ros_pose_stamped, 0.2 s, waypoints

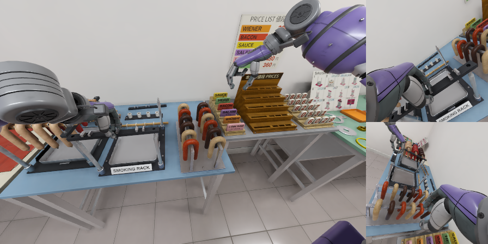R 509 -400 1116, 0 0 -100, 71 71 0, 30, tips 15 24 124, 24 70 125, 7 69 125, -10 40 66. L 508 69 1039, 5 -1 -100, -96 27 -5, 15, tips 15 -31 124, 24 -61 125, 6 -61 125, -10 -42 56. Base. Camera 168 -31 1313, 71 -28 -64, -37 -93 0
right_pose: {position: {x: 0.5087, y: -0.4004, z: 1.1156}, orientation: {x: 0.383, y: 0.924, z: -0.001, w: 0.001}}
right_gripper: {position: 0.0301}
right_thumb: {thumb_x: 0.0150, thumb_y: 0.0243, thumb_z: 0.1240}
right_index: {index_x: 0.0242, index_y: 0.0695, index_z: 0.1250}
right_middle: {middle_x: 0.0067, middle_y: 0.0692, middle_z: 0.1253}
right_ring: {ring_x: -0.0100, ring_y: 0.0405, ring_z: 0.0660}
left_pose: {position: {x: 0.5082, y: 0.0694, z: 1.0390}, orientation: {x: -0.605, y: 0.795, z: -0.021, w: 0.016}}
left_gripper: {position: 0.0145}
left_thumb: {thumb_x: 0.0152, thumb_y: -0.0311, thumb_z: 0.1236}
left_index: {index_x: 0.0237, index_y: -0.0607, index_z: 0.1247}
left_middle: {middle_x: 0.0059, middle_y: -0.0606, middle_z: 0.1250}
left_ring: {ring_x: -0.0098, ring_y: -0.0422, ring_z: 0.0560}
base: {forward: 0.0000, left: 0.0000, turn_left: 0.000}

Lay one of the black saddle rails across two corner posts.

right_pose: {position: {x: 0.5086, y: -0.4006, z: 1.1155}, orientation: {x: 0.383, y: 0.924, z: -0.001, w: 0.001}}
right_gripper: {position: 0.0302}
right_thumb: {thumb_x: 0.0151, thumb_y: 0.0251, thumb_z: 0.1239}
right_index: {index_x: 0.0242, index_y: 0.0696, index_z: 0.1255}
right_middle: {middle_x: 0.0066, middle_y: 0.0694, middle_z: 0.1254}
right_ring: {ring_x: -0.0100, ring_y: 0.0405, ring_z: 0.0658}
left_pose: {position: {x: 0.5084, y: 0.0700, z: 1.0386}, orientation: {x: -0.605, y: 0.796, z: -0.020, w: 0.015}}
left_gripper: {position: 0.0005}
left_thumb: {thumb_x: 0.0172, thumb_y: -0.0532, thumb_z: 0.1155}
left_index: {index_x: 0.0220, index_y: -0.0499, index_z: 0.1208}
left_middle: {middle_x: 0.0054, middle_y: -0.0498, middle_z: 0.1202}
left_ring: {ring_x: -0.0098, ring_y: -0.0414, ring_z: 0.0566}
